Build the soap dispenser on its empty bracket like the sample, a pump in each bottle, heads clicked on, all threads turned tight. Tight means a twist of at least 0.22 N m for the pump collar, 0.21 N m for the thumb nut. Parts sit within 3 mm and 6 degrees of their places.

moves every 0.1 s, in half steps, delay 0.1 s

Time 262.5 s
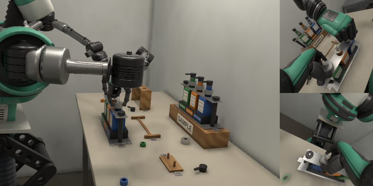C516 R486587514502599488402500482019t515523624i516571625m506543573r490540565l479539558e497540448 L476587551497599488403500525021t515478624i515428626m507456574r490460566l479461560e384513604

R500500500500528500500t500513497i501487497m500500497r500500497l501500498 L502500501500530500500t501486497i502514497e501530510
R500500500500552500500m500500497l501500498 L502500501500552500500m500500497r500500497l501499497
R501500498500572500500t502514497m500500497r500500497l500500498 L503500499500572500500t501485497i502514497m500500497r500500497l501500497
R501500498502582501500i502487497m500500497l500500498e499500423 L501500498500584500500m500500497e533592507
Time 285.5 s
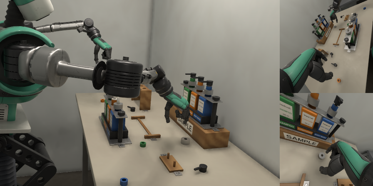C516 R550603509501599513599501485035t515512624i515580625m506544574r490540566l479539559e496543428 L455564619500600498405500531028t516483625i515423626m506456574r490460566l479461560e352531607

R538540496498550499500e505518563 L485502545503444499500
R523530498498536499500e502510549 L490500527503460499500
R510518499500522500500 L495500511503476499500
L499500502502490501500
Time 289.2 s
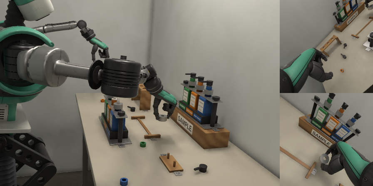C516 R531598517496599511590499543019t515523624i515569625m507545563r490543556l478542551e494539418 L453565627500600500400500492028t516483625i515423626m506456574r490460566l479461560e348532606

R431456522499438502500
R432456525499438502500
R431456527499438502500
R429458526499438502500
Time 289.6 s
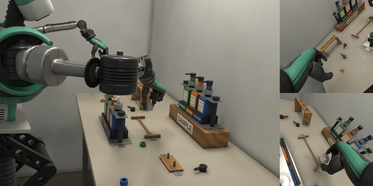C516 R516589521491599507562500579019t515523624i515569625m507545563r490543556l478542551e492536414 L453565627500600500400500492028t516483625i515423626m506456574r490460566l479461560e348532606

R429458526501438503500
R430460524501438503500e506488520
R430462524499436502500
R430462524499434502500
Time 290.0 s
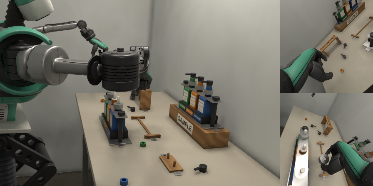C516 R500580526489599502520500598019t515523624i515569625m507545563r490543556l478542551e493534417 L453565627500600500400500492028t516483625i515423626m506456574r490460566l479461560e348532606

R432466525499434502500
R434468524500436500500
R441476522500438500500
R451484516499444502500
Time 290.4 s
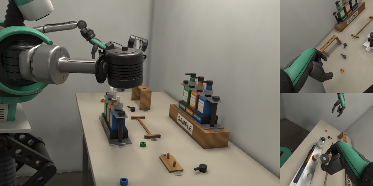C516 R486573531489599496473501596019t515523624i515569625m507545563r490543556l478542551e496534426 L453565627500600500400500492028t516483625i515423626m506456574r490460566l479461560e348532606

R469494511501458503500e506502539
R485502505499474502500
R494502501500488500500
hold
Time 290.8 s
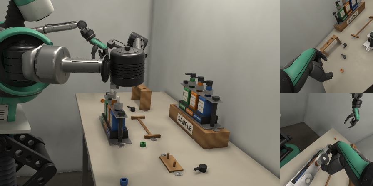C516 R480572533490599493448501585019t515523624i515569625m507545563r490543556l478542551e497535434 L453565627500600500400500492028t516483625i515423626m506456574r490460566l479461560e348532606

hold
hold
hold
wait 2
R504510500501500503500
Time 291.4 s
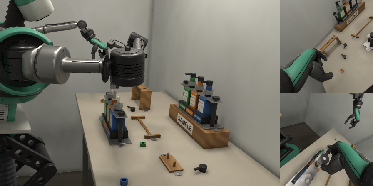C516 R480572533490599493447500585019t515523624i515569625m507545563r490543556l478542551e497535435 L453565627500600500400500492028t516483625i515423626m506456574r490460566l479461560e348532606

R506520502
R506528502501500503500
R504532500
R501530498
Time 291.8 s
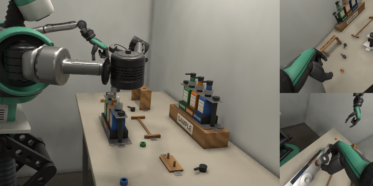C516 R481576534488599494447499585019t515523624i515569625m507545563r490543556l478542551e497537435 L453565627500600500400500492028t516483625i515423626m506456574r490460566l479461560e348532606

R498522499
R500516500
R500514500
R500508500
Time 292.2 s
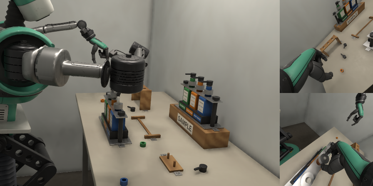C516 R481581533488599494447499585019t515523624i515569625m507545563r490543556l478542551e497540434 L453565627500600500400500492028t516483625i515423626m506456574r490460566l479461560e348532606

hold
hold
R498508499
R498518499503500499500
R500520500
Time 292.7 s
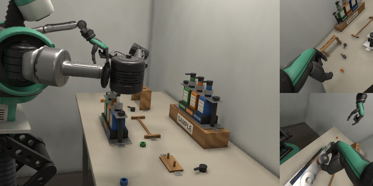C516 R481583533488599494447499585019t515523624i515569625m507545563r490543556l478542551e497541434 L453565627500600500400500492028t516483625i515423626m506456574r490460566l479461560e348532606

R500516500
R500510500
hold
hold
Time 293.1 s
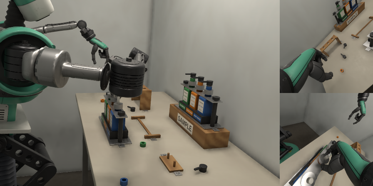C516 R481586534488599495447498585019t515523624i515569625m507545563r490543556l478542551e497542434 L453565627500600500400500492028t516483625i515423626m506456574r490460566l479461560e348532606

R499500497500520500500e499488483
R501500498500542500500
R502500497501564498500
R502500494501582498500
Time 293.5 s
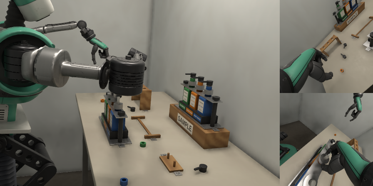C516 R481586533488599496460498592019t514523624i515569625m507545563r490543556l478542551e496540430 L453565627500600500400500492028t516483625i515423626m506456574r490460566l479461560e348532606

R500500493500588500500
R499500494502588501500
R499502497502590501500
R499502497502594501500
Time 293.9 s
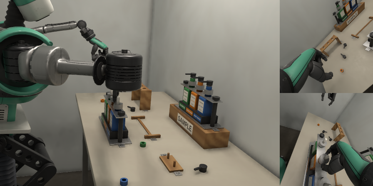C516 R481587532488599504520499598019t514523624i515569625m507545563r490543556l478542551e495536423 L452565627500600500400500492028t516483625i515423626m506456574r490460566l479461560e348532606

R499500497500598500500
R497500498500602500500
R496500500500604500500e508496598
R496500500500606500500
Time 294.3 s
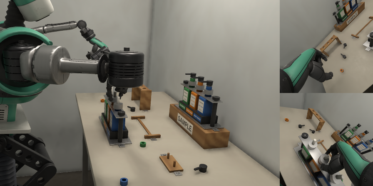C516 R481587532493599511579499562019t514523624i515569625m507545563r490543556l478542551e497535431 L453565627500600500400500492028t516483625i515423626m506456574r490460566l479461560e348532606

R496500500500606500500e493488619
R493502500497604501500e482454617
R494500501497594501500t504513497e472430603
R496500502498574499500e471440579
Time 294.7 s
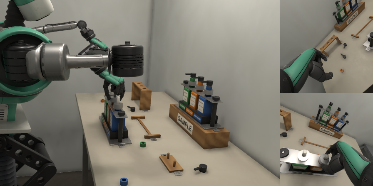C516 R481587532503599513598499482019t513523624i515569625m507545563r490543556l478542551e494527459 L453565627500600500400500492028t516483625i515423626m506456574r490460566l479461560e348532606

R497500501497550501500e478462550
R500500500497524501500
hold
R498500499499502502500
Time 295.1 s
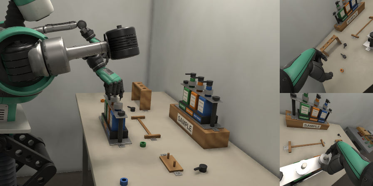C516 R481587532508599511588498453019t515523624i515569625m507545563r490543556l478542551e491522465 L453565627500600500400500492028t516483625i515423626m506456574r490460566l479461560e348532606

hold
hold
Rt501508499i501492498e496488502
Rt500501500i500499500
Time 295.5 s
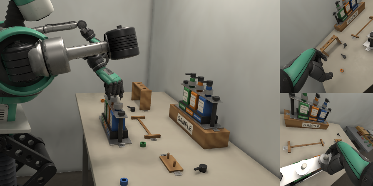C516 R480587532507599510588498453019t515523624i515569625m507545563r490543556l478542551e491522465 L453565627500600500400500492028t516483625i515423626m506456574r490460566l479461560e348532606

Rt500499500i500501500e496480500
R500500500500496500500t500499500i500501500
R502500501500478500500t500498500i500502500e501480484
R503500499500456500500t500497500i500502500
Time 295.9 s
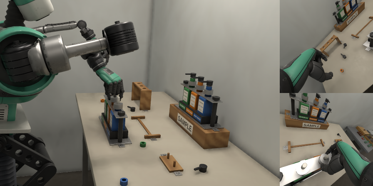C516 R480587532507599510589498454022t515521624i515571626m507545563r490543556l478542551e490519466 L453565627500600500400500492028t516483625i515423626m506456574r490460566l479461560e348532606

R504498498500428500500t500495500i500506500m500499503r500499502l500499501
R504498498500406500500m500499506r500499504l501497503
R504498498500394500500r500497505l501498505
R503500499500392500500m500500506r500499506l500499503
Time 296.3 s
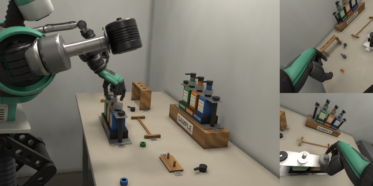C516 R481587532501599512600499501028t515517624i515577626m507544566r490542558l478540552e493516453 L453565627500600500400500492028t516483625i515423626m506456574r490460566l479461560e348532606

R503500499500390500500m500500506l500500502
R503500502500392500500r500500504l500500502e500516400
R503500502500402500500
R503498502500414500500
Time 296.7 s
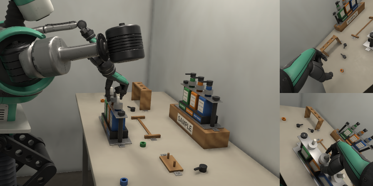C516 R481587532492599508569500572030t515516624i515578626m507544573r490541564l478539556e494520431 L453565627500600500400500492028t516483625i515423626m506456574r490460566l479461560e348532606

R501500503499420502500r500500501l500500502
R502500504501422503500
R502498504502422501500
R502498504502420501500l501500501e512554515
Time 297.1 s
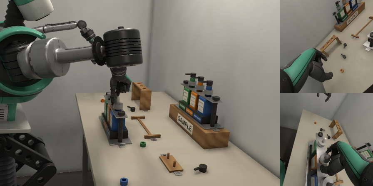C516 R481587532488599501515500599030t515516624i515578626m507544574r490540566l478539559e494523425 L452565627500600500400500492028t516483625i515423626m506456574r490460566l479461560e348532606

R501500503500412500500
R499502502499404502500
R498500503500398500500
R495500504500394500500
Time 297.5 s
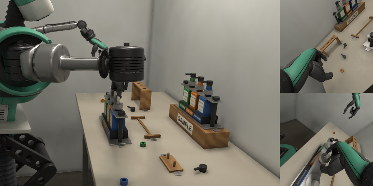C516 R481587533489599494454500589030t515516624i515578626m507544574r491540566l479539559e497533432 L453565627500600500400500492028t516483625i515423626m506456574r490460566l479461560e348532606

R496500502498392499500e496514607
R496500500498390499500
R496500500498390499500e479498607
R498500499498398499500t500504501i500495500
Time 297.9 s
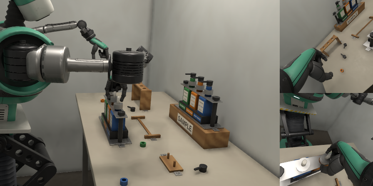C516 R481587533496599489405499530030t515516624i515578626m507544574r491540566l479539559e496538453 L453565627500600500400500492028t516483625i515423626m506456574r490460566l479461560e348532606

R500500500499420497500t500509501i500490500
R499500497499444497500t500503500i500497500
R501500498499472497500t500501500i500498500
Rt500503499i500496499
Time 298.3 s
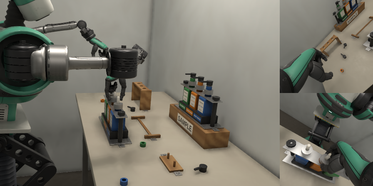C516 R481587533503599489404499471021t515521625i515572626m507544574r491540566l479539559e491538468 L453565628500600500400500492028t516483625i515423626m506456574r490460566l479461560e348532606

R501500498t501510498i501489498m500500499r500500499l500500499
R501500498498506499500t501515497i502485497m500500497r500500497l500500497e501492498
R500498500500526500500t501515497i502485497e508494484
R502498501500550500500m500500497r500500497l501500497
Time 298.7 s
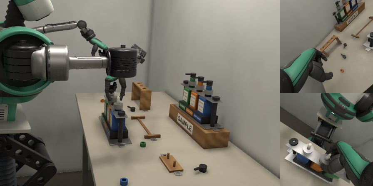C516 R481587533504599488404500471019t515523624i515570625m507544572r491540564l479539558e492537468 L453565627500600500400500492028t516483625i515423626m506456574r490460566l479461560e348532606

R503500499501578498500m500500497r500500497l501501498
R503500499501598498500i502486496m500500497l501501498e525500409
R503500499503608499500m500500497r499500497l500500498
R504500498502610501500e514490390
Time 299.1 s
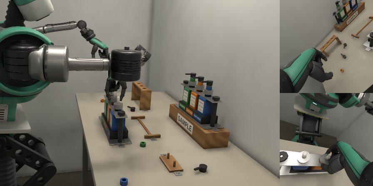C516 R481587533498599487402501520018t514523624i515570625m507544569r491540561l480540555e495538456 L453565627500600500400500492028t516483625i515423626m506456574r490460566l479461560e348532606

R504500498502610501500t503514497m500500497r500500497l500500498
R504500498503608499500e498472404
R502500497503600499500m500500497r500501498l500501498
R502498497503594499500e488448438
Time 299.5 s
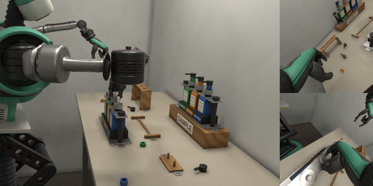C516 R481587533490599492446501584018t515523624i516570625m507544565r490540558l479540553e497534435 L452565627500600500400500492028t516483625i515423626m506456574r490460566l479461560e348532606

R499498497503586499500
R499498497503578499500t501514497m500501499r500501499l500501499
R498498499502576501500e487446494
R498500499500578500500
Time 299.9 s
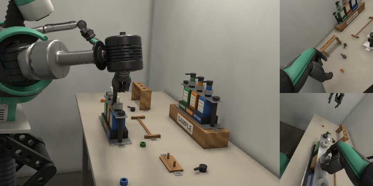C516 R481587533488599501506500600019t515523624i516570625m507544563r490541557l479541551e494524425 L453565627500600500400500492028t516483625i515423626m506456574r490460566l479461560e348532606

R498500499500580500500r499502499e495468526
R498498499502584501500
R501498498502596501500e502482560
R500498500500606500500
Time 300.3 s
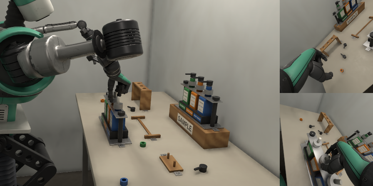C516 R481588532490599507560500580019t515523624i516570625m507545563r490543556l478542551e493517429 L453565627500600500400500492028t516483625i515423626m506456574r490460566l479461560e348533606

R497500501500608500500e497486605
R497500501500610500500
R497498501500610500500e481498614
R497498501498602499500
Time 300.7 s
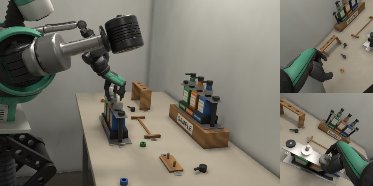C516 R481588532498599513599500515019t515523624i516569625m507545563r490543556l478542551e493515449 L452565627500600500400500492028t516483625i515423626m506456574r490460566l479461560e348532606

R496500500498582499500
R497500498499558502500
R498500499499530502500
Rt503514497
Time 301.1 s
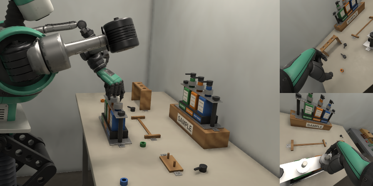C516 R481588532506599511590500456019t515523624i516569625m507545563r490543556l478542551e490517465 L452565628500600500400500492028t516483625i515423626m506456574r490460566l479461560e348532606

hold
hold
Rt502509498i501491498
Rt500502500i500498500
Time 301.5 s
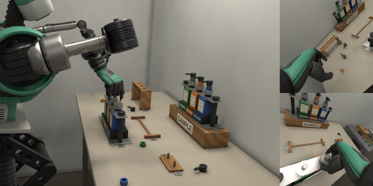C516 R481588532506599511588500453019t516523624i516570625m507545563r490543556l478542551e489517466 L453565627500600500400500492028t516483625i515423626m506456574r490460566l479461560e348532606

Rt499499500i500501500
R501498498500496500500t499499500i500502500
R501498498500478500500t500498500i500502500
R500498500500456500500t500498500i500502500e506486468
R501498498500428500500t500495500i500505500m500499503r500499502l500499501
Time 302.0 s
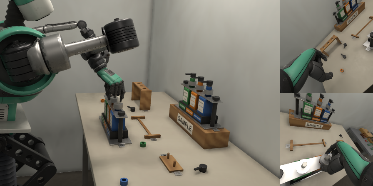C516 R481588532504599511593500462023t515520625i515572625m507545563r490543556l478542551e490517464 L453565627500600500400500492028t516483625i515423626m506456574r490460566l479461560e348532606

R501498498500404500500m500499506r501497503l501497503e516484413
R501500498500394500500r500498506l501498505
R501500498500392500500m499500506r500499504e513504387
R501498498501392498500m499500506
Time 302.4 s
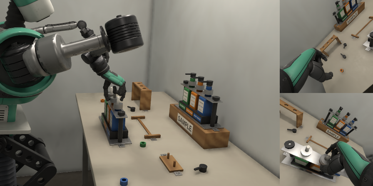C516 R481588532496599511595501530029t515516625i515577625m507544569r490540560l479539555e493515448 L453565627500600500400500492028t516483625i515423626m506456574r490460566l479461560e348533606

R500498500501392498500r500500502l500501503
R500502500500404500500r500500502l500500504e496512433
R503498502500416500500r500500502e493496460
R503498502499422502500r500500502
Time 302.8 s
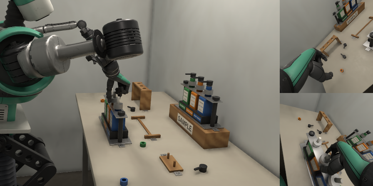C516 R481588532490599505550501586029t515516624i515577625m506544574r490540563l478539559e493517429 L453565627500600500400500492028t516483625i515423626m506456574r490460566l479461560e348532606

R503498502502426501500r500500502
R501500503502428501500r500500502e512550493
R501498503502424501500e517580506
R502502501499414502500e518588524
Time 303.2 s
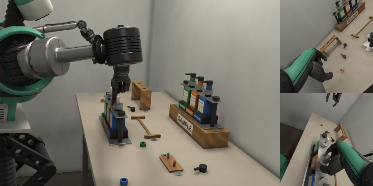C516 R481587532488599499498500600029t515516624i515577625m506544574r490540565l478539560e494521426 L452565627500600500400500492028t516483625i515423626m506456574r490460566l479461560e348532606

R502502501500404500500
R498500503500396500500
R496498502500392500500
R496500502500392500500e498516603
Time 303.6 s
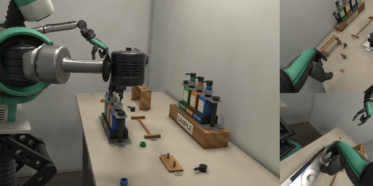C516 R481588532491599492433500574029t515516624i515577625m506544574r490540566l478539560e497536435 L453565627500600500400500492028t516483625i515423626m506456574r490460566l479461560e348533606

R499500502498392499500
R497500501498390499500e480492609
R498500499498394499500t500503500i499497500
R498500499498414499500t500509500i499492500e475486579
